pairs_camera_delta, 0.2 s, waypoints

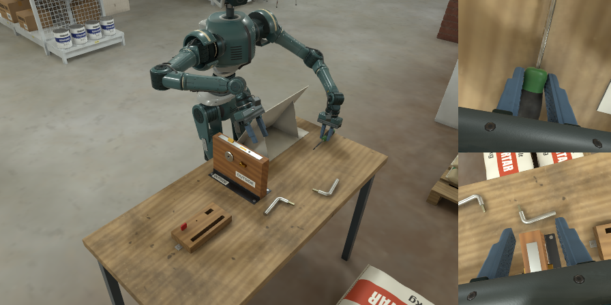R 115 -59 1419, 42 89 17, -68 43 -59, 50. L 487 -77 1919, -14 88 46, -78 -38 50, 26. Base. Camera 1131, 0 -80 -60

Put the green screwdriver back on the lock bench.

R: position x=+0 y=+0 z=+0 | L: position x=+0 y=+2 z=+2 rotation rx=-0.2 ry=+0.4 rz=+0.1 grip=-26 | base forward=+0 left=+0 turn_left=+0.0
